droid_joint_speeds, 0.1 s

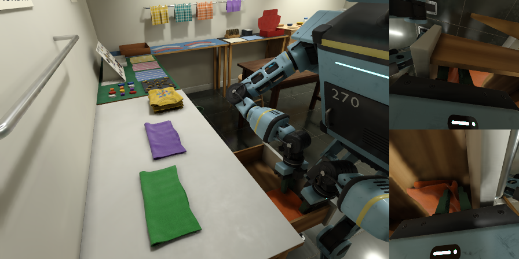R joints 77 25 -107 121 37 -76 16, 260 -35 698, 7 15 -99, -100 0 -7, 22. L joints 76 30 -106 124 37 -76 13, 257 60 700, 6 -15 -99, 100 1 6, 22. Torso joints 426. Base. Camera 739 343 1349, -25 -79 -56, -94 33 -5

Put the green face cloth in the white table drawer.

[0.04, 0.01, 0.03, 0.08, 0.05, -0.06, 0.01, 0.80, 0.04, 0.01, 0.03, 0.08, 0.05, -0.07, 0.02, 0.80, 0.000, 0.000, 0.000, 0.00]
